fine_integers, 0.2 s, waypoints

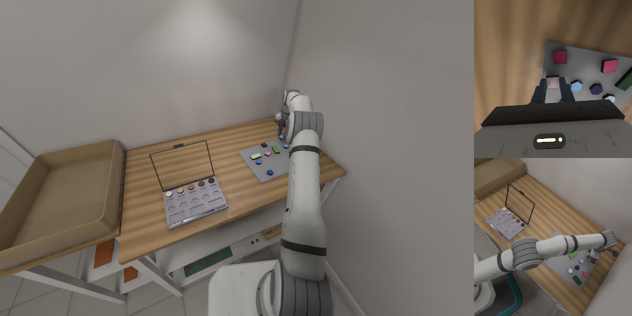R 760 -187 843, 1 1 -100, -81 -58 -2, 26. Base. Camera 7 142 1408, 72 -7 -69, -9 -100 0
75960,-18675,84311,-27817,14290,-115,2609,0,0,0

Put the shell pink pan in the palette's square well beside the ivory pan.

72309,-16118,85877,-28468,12938,-100,2128,3,2,4
